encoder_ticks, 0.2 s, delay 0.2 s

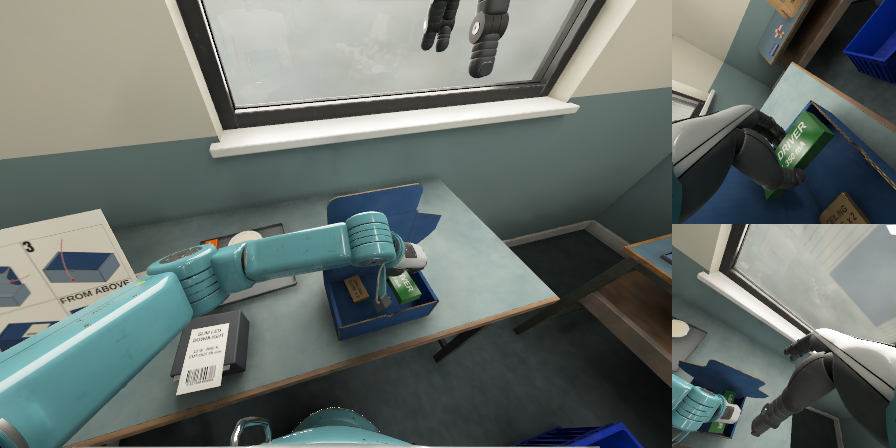R joints 142 31 -81 101 -79 102 -108, 397 -108 544, 0 0 -100, 100 0 0, 96, tips 15 -12 123, 21 106 124, 4 106 125. L joints 64 2 -77 97 38 -71 12, 415 -140 127, 23 7 -97, -30 95 0, 44, tips 15 -17 124, 20 -75 125, 4 -75 126. Torso joints 341. Base. Head 0 46. Camera 137 0 578, 69 0 -72, 0 -100 0
3669,2401,1122,3196,1149,3204,815,96,15,-12,123,21,106,124,4,106,125,2775,2071,1175,3155,2476,1242,2181,44,15,-17,124,20,-75,125,4,-75,126,341,0,0,2048,2048,2572

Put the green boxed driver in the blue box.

3669,2401,1122,3196,1149,3204,815,96,15,-12,123,21,106,124,4,106,125,2726,2079,1148,3097,2434,1317,2161,28,15,-25,123,20,-70,124,4,-71,124,341,0,0,2048,2048,2572
